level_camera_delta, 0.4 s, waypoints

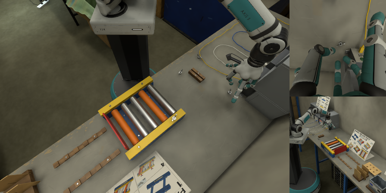R 426 608 355, 4 100 -6, 98 -5 -16, 32, tips 0 -24 146, 109 -35 133, 14 19 147, -14 20 146, -112 -36 130. Camera 721, -6 90 44, 100 7 0

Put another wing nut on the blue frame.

R511567506499499500501t500500501i504499496m500500500r500500500l499500499
